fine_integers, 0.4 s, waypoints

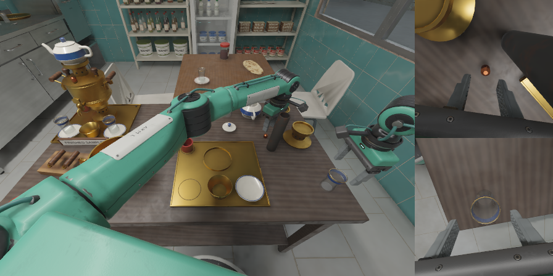R 520 -318 844, 1 -1 -100, 97 25 1, 80. L 729 -99 785, -1 1 -100, -80 60 1, 40. Base. Head 15 46. Camera 133 19 1276, 67 18 -72, 26 -96 0
51983,-31754,84418,19163,24726,40,7977,72930,-9933,78473,14043,-28032,-164,4046,0,0,0,2665,8004

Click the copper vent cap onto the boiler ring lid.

51969,-31706,84417,19160,24734,44,7977,72569,-9834,73663,14069,-28089,-27,4046,9,3,1,2665,8004
